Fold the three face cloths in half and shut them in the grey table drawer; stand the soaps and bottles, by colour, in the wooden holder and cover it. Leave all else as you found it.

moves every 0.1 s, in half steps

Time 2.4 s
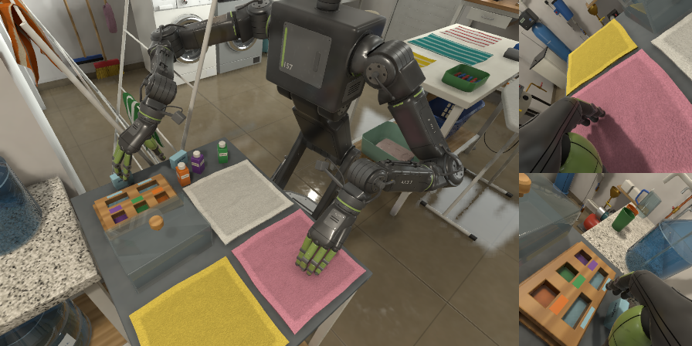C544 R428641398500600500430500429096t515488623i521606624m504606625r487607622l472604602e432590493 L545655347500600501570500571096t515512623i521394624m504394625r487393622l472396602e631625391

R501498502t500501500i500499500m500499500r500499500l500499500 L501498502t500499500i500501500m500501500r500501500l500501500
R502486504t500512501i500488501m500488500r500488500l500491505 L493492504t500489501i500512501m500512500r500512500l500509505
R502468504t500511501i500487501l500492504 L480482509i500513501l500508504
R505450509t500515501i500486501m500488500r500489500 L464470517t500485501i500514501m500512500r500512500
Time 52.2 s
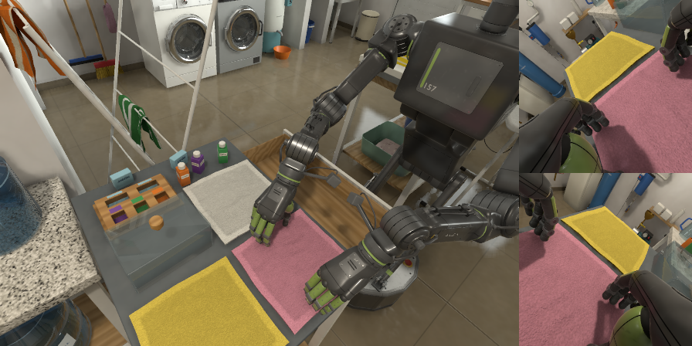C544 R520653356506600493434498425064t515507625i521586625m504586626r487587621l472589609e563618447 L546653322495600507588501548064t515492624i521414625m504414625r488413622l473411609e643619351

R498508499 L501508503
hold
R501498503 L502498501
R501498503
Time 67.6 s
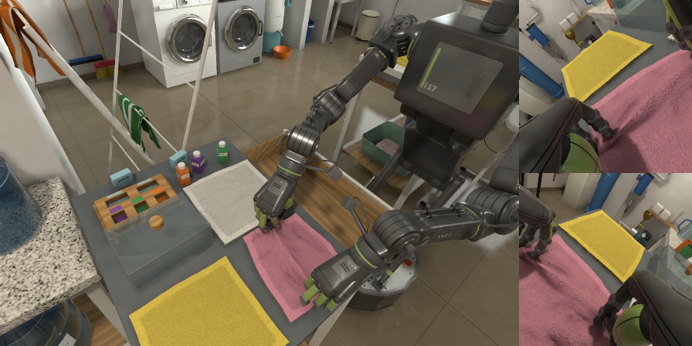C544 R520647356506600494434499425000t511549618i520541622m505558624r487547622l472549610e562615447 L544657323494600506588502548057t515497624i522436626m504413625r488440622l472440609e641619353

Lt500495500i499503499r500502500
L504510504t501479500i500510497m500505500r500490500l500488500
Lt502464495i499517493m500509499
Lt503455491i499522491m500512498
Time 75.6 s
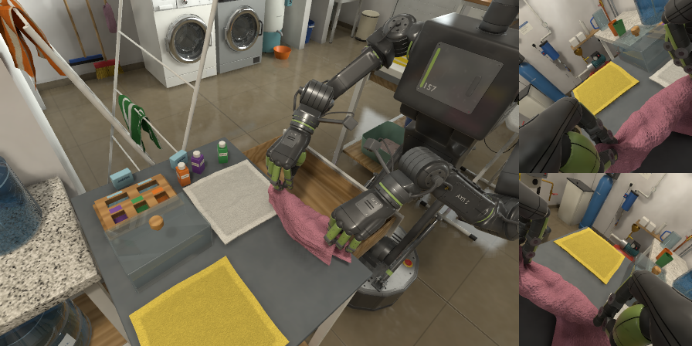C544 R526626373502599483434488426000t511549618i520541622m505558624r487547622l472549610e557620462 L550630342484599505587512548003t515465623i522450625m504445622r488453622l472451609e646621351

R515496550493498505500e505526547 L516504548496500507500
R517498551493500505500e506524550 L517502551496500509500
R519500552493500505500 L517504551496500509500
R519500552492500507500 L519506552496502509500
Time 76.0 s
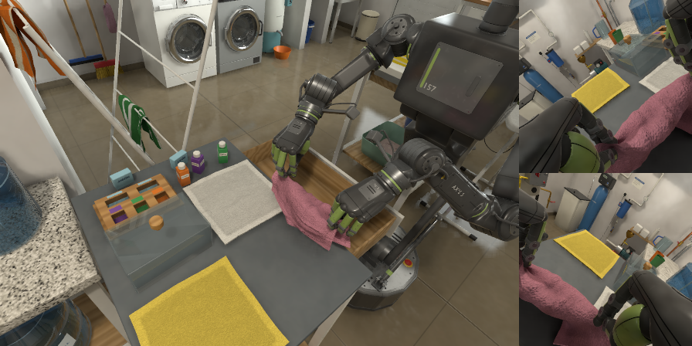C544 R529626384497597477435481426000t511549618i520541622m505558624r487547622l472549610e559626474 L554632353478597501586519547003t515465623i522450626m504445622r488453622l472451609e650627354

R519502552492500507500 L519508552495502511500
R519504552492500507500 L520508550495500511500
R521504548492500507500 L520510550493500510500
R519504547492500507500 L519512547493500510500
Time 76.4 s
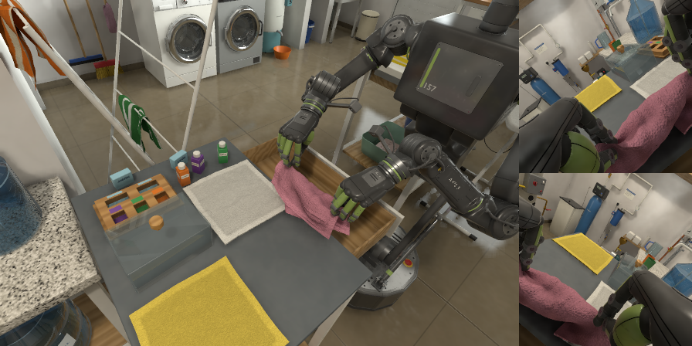C544 R533627395491595471436472428000t511549618i520541622m505557624r487547622l472549610e562631487 L557634364470595497584528546002t515465623i522450626m504445622r488453622l472451609e656634359

R520506541492500507500 L519514543496500509500
R520508537492500507500t507516492 L520516537496500509500
R519512530492500507500 L519520530495502511500
R519520525492500507500m500495498 L519526525495502511500
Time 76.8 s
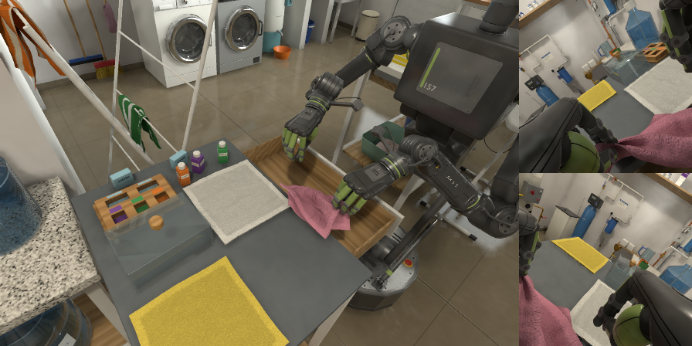C544 R536630402486593465438464430000t511549617i520541622m505556623r487547622l472549610e568634499 L561638371463593494582536545002t516464623i522450626m504445622r488453622l472451609e662639364

R516530521492500507500t504490507i501506502m499499502 L518534522496500509500
R512522513t504491507i501509503r500504500l500503500 L513524513
Rm500497501l500504500 L505508503499500502500
Rt504496504m500494500
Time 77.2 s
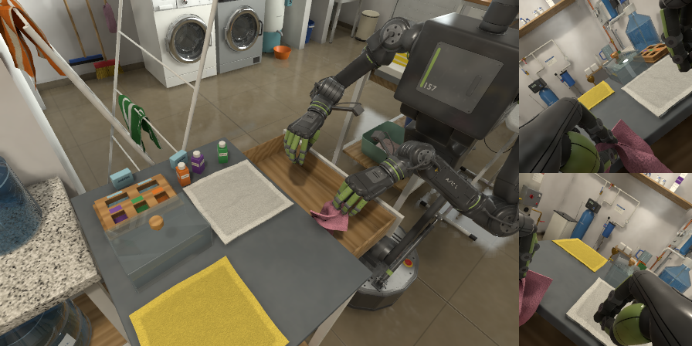C544 R538633404484591462439460431000t511548622i521547624m504556626r487550622l473552609e573636505 L562642374460591492581539544002t516464623i522450626m504445622r488453622l472451609e667642367

R501500498t504496502i500501501m500498499
Rt504497501m500497498
Rm501497498 L504496502
Ri500501500
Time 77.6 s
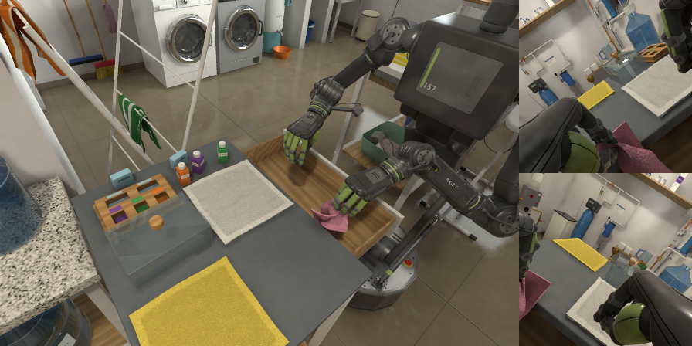C544 R538634404484591462439461431000t511548621i521547625m504556626r487551622l472553610e573636505 L562642374460591492581539544002t516464623i522450626m504445622r488453622l472451609e667642367

Rt503497501i501501500 L502498501
Ri501502501
hold
L503498499
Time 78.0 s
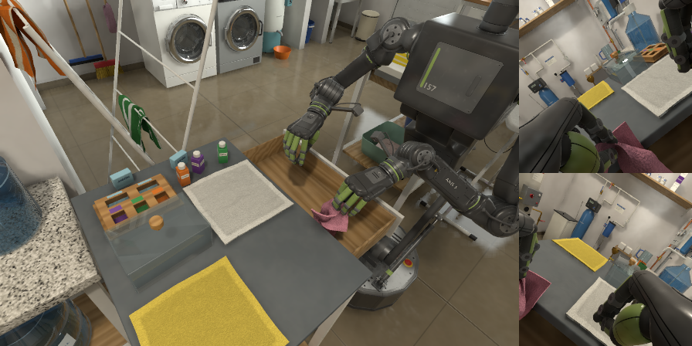C544 R538634404484591462439461431000t511547621i522547625m504556626r487551622l472553610e573636505 L562642374460591492581539544002t516464623i522450626m504445622r488453622l472451609e667642367

hold
R500494504t502493502i501507502m500501500r500504501l499504501 L504496502
R494488513t501474505i503524505m499514502r499519503l497515503 L503490508
R488482523t499454503i503545503m500533501r499538502l497535500 L504484515
R483476534t502452500i503548499m500536500r499540500l501539495 L503478521501500498500
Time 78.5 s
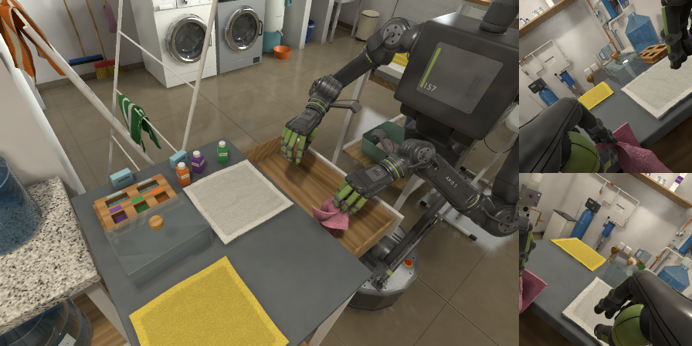C544 R536632407484591462439461431028t512525626i524568629m504569628r486569625l469569613e572634508 L563641375460591492581539544002t516464623i522450626m504445622r488453622l472451609e666642368

R478474540502500501500t502468498i500532497r502528498l502529493 L500478527e477494502
R475476541i498519496m500516497 L496482527e473488491
R475482541i497510497r501507498l501507497 L492488525501500498500e473488491
R475488541t501499500i498506498l500506497 L489494526e474494503
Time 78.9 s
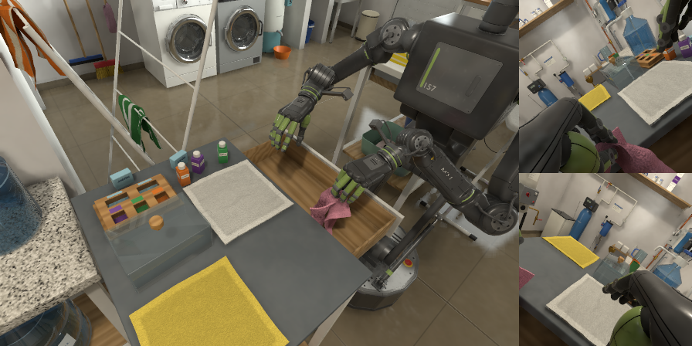C544 R531627416483591463439461431089t514494624i523598627m504597626r488597623l472595607e569629516 L561637381461592493581538544002t516464623i522450626m504445622r488453622l472451609e661640367

R473492540 L486498529
R472494542i499503498 L484498532
R472494542t501501500 L481498533501500498500
R472494542 L479498534
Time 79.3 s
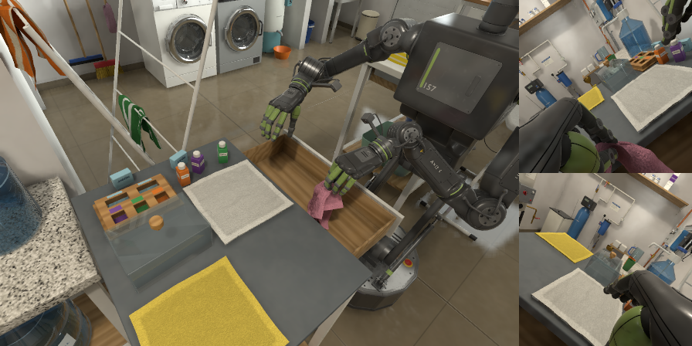C544 R524626425483591463439461431090t514494624i521598627m504599625r487600622l473596606e569623526 L557637388462592493582537545002t516464623i522450626m504445622r488453622l472451609e655640371

R472494542 L475498537
R470494543 L472498538
R470494543 L469498540e462490526
R471494541 L468500542501500498500e457480510
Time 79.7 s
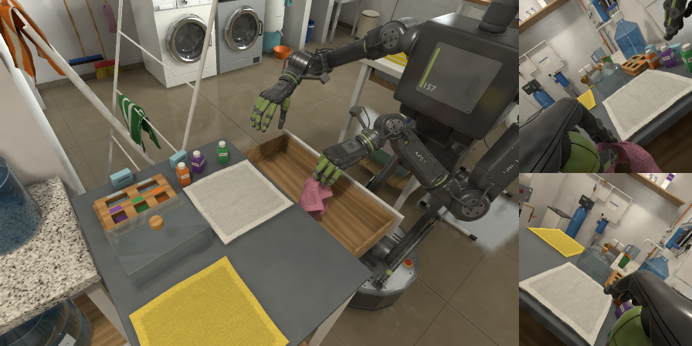C544 R517625434484591463439461431089t515495624i521597627m504599625r487600622l473596606e570616534 L551637396463592493582536545002t516464623i522450626m504445622r488453622l472451609e648639377

R471494541 L465500543e451468496
R470496543 L461500543e446460491
R470496543 L457498546e442456496
R470496543 L456500547e440454504
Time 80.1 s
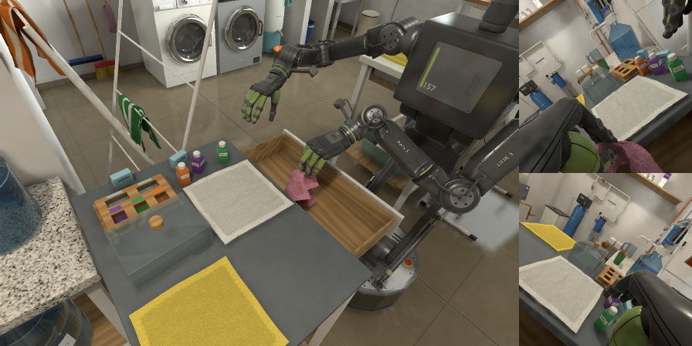C544 R510625444484591463439461431089t515495624i521597627m504599625r487600622l473596606e572610540 L542638406464593493582535545002t516464623i522450626m504445622r488453622l472451609e637631376

R472496538 L460500545503500499500e445456506
R479496530 L467498535e456460507
R487496518 L480498521e471472504
hold
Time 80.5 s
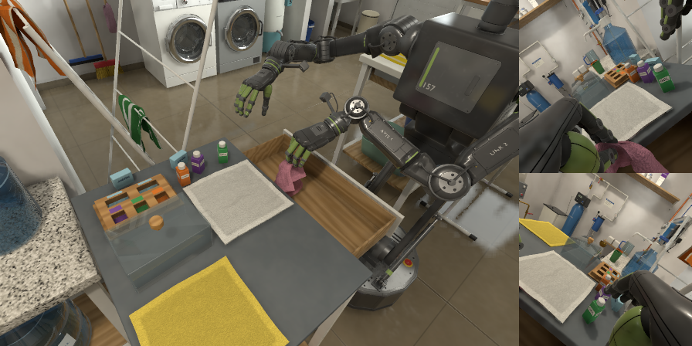C544 R504625450484591463439461431089t515495624i521597627m504599625r487600622l473596606e573608542 L534639414464593494582534545002t516464623i522450626m504445622r488453622l472451609e628623377

R502498501
hold
hold
L502496501
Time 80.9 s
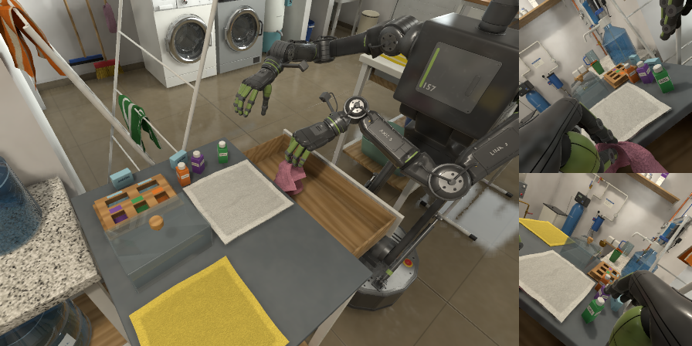C544 R504625451483591463439461431089t515495624i521597627m504599625r487600622l473596606e573608542 L534639414464593494582534545002t516464623i522450626m504445622r488453622l472451609e627623377

hold
R505498498
hold
hold
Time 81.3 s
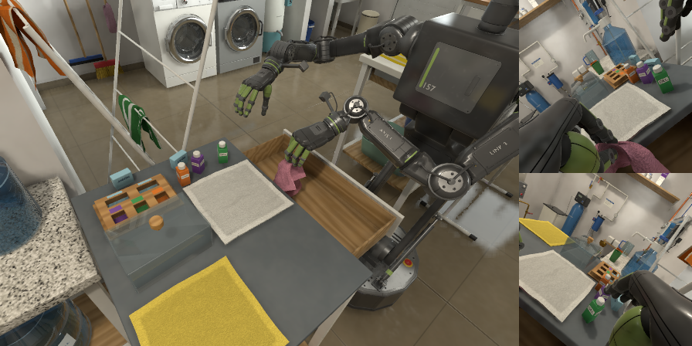C544 R504625450483591463439461431089t515495624i521597627m504599625r487600622l473596606e573608542 L534639414464593494582534545002t516464623i522450626m504445622r488453622l472451609e627623377

L503498499
hold
hold
hold
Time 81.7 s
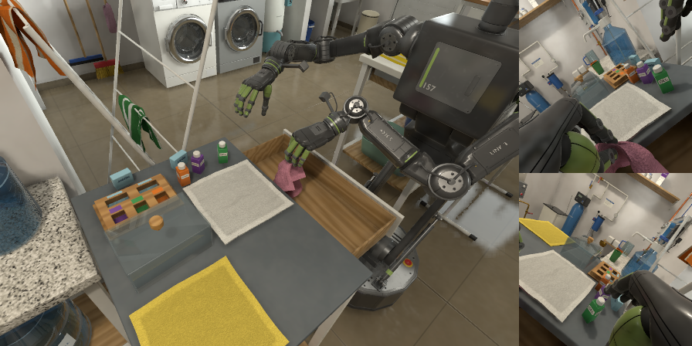C544 R504625450483591463439461431089t515495624i521597627m504599625r487600622l473596606e573608542 L534639414464593494582534545002t516464623i522450626m504445622r488453622l472451609e627623377

hold
L505504498e500496496
L509512496e501494489
L513520493e503492481
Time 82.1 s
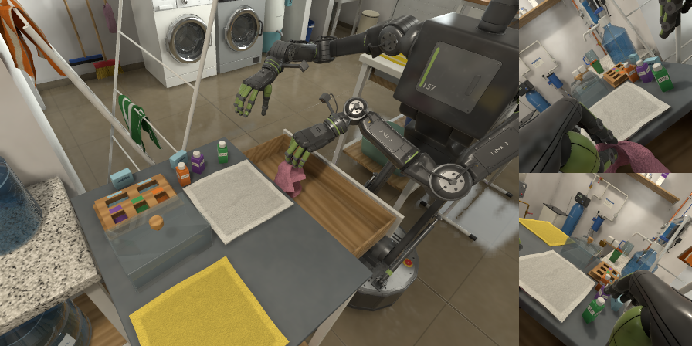C544 R504625451483591463439461431089t515495624i521597627m504599625r487600622l473596606e573608542 L534640414464593494582534545002t516464623i522450626m504445622r488453622l472451609e628622376

L515526492501500498500e501490476
L518528491e502488474
R503496499 L519528489501500498500e503488472
L520524487501500498500e504490475
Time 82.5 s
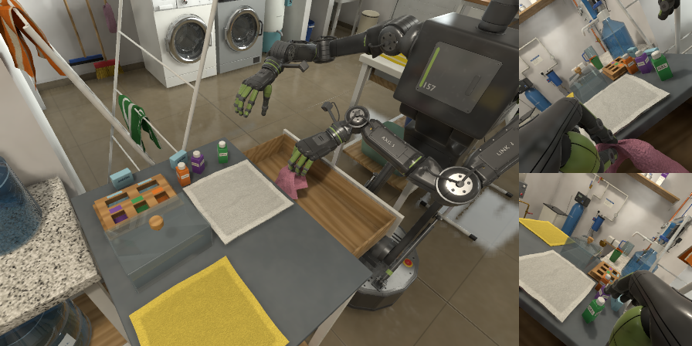C544 R504625450483591463439461431089t515495624i521597627m504599625r487600622l473596606e573608542 L538647412465594495583533545002t516464623i522450626m504445622r488453622l472451609e629620370

L521524488502500496500e513506487
L524520487502500496500e519516494
L527520487502498496500e520516492
L529520487502498496500
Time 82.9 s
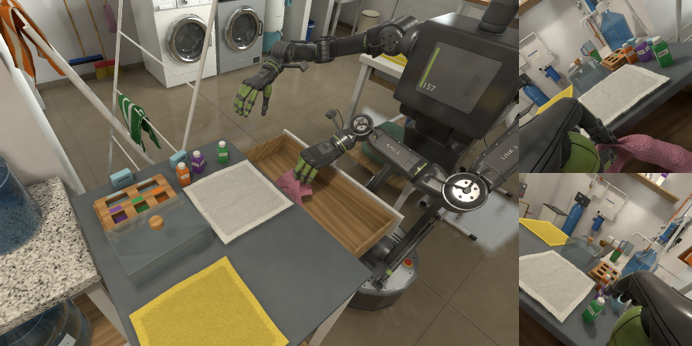C544 R504625450483591463439461431089t515495624i521597627m504599625r487600622l473596606e573608542 L542652409468595496583530546002t516464623i522450626m504445622r488453622l472451609e632622366

L528520485502498496500
L528518485502498496500
L529518483
L530518486501498498500
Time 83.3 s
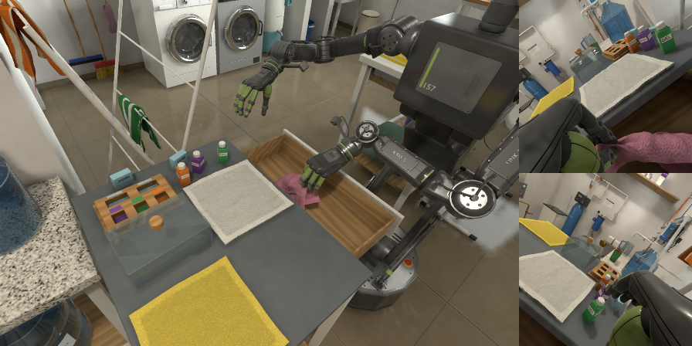C544 R504625450483591463439461431089t515495624i521597627m504599625r487600622l473596606e573608542 L547656406470595496583528548002t515464623i522450626m504445622r488453622l472451609e637625363

L530518486502498496500
L529518487502498496500
L528518485502498496500
L529520487502498496500e520504487
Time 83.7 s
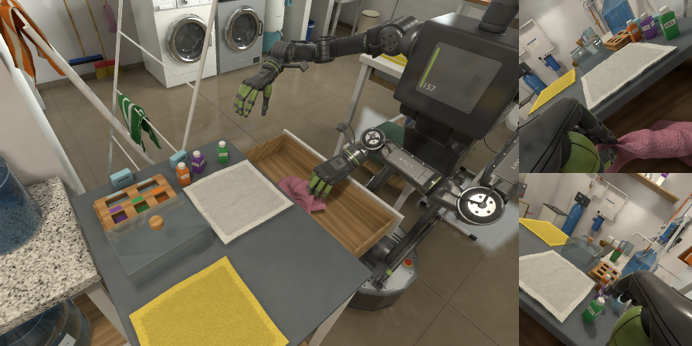C544 R504625450483591463439461431089t515495624i521597627m504599625r487600622l473596606e573608542 L554661403472596497583525549002t515465623i522450626m504445622r488453622l472451609e642627361

L529520487502498496500e518504487
L529518487504498497500e520506487
L529518487504496497500
L529518487502498496500
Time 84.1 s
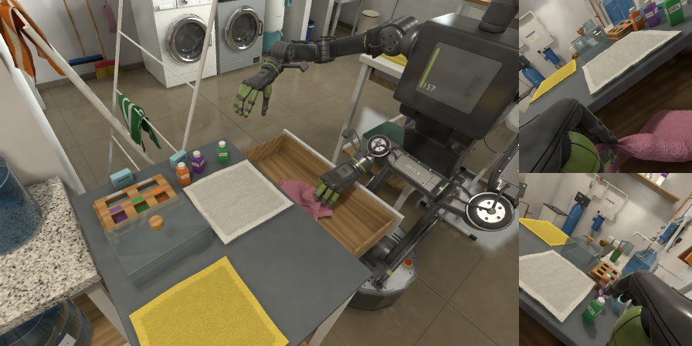C544 R504625450483591463439461431089t515495624i521597627m504599625r487600622l473596606e573608542 L560666400475597499583522552002t515465623i522450626m504445622r488453622l472451609e647629358

L529518487502498496500
L529516487502498496500
L530518486502498496500
L530518486502498496500
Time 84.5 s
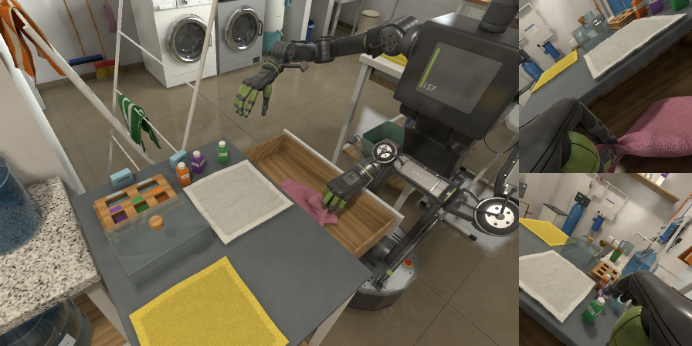C544 R504625450483591463439461431089t515495624i521597627m504599625r487600622l473596606e573608542 L566670398478597500582519553002t515465623i522450626m504445622r488453622l472451609e653630356

L529518487502496496500
L529518487503496495500
L530518488504498496500e520498487
L529516487504498496500
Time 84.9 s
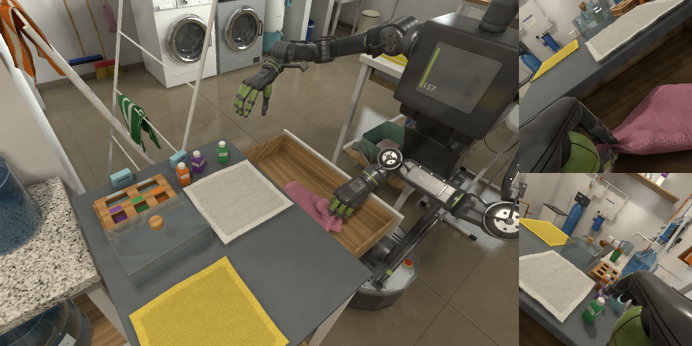C544 R504625450483591463439461431089t515495624i521597627m504599625r487600622l473596606e573608542 L572674395481598501582515555002t515465623i522450626m504445622r488453622l472451609e658631354

L529516487503498495500
L530518488503498495500
L530518488504498496500
L530516488504498496500
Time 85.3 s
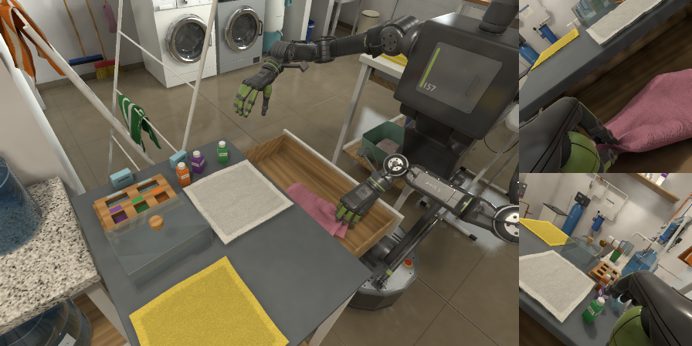C544 R504625450483591463439461431089t515495624i521597627m504599625r487600622l473596606e573608542 L578679393484599504581511557002t515465623i522450626m504445622r488453622l472451609e663631352

L529514487503498495500
L523512489
L519510494502500496500
hold
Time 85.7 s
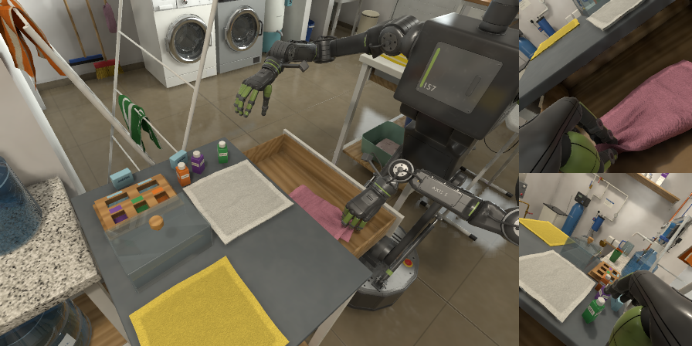C544 R504625450483591463439461431089t515495624i521597627m504599625r487600622l473596606e573608542 L583682391487599505581507558002t515465623i522450626m504445622r488453622l472451609e667631350

hold
hold
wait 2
L502498496
hold
